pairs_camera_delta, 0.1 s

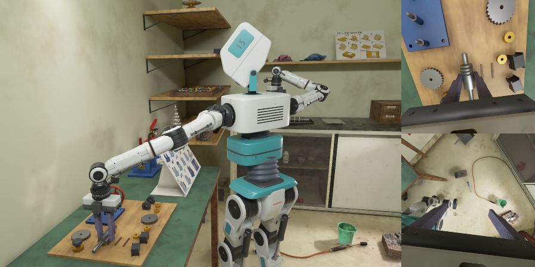R 492 -149 1873, 2 97 24, 86 -14 49, 128. L -355 389 1068, 3 97 24, 98 2 -21, 35. Base. Camera 659, -2 -97 -24

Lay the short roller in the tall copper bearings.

L: position x=+0 y=-5 z=-1 grip=-35 | base forward=+0 left=+0 turn_left=+0.0
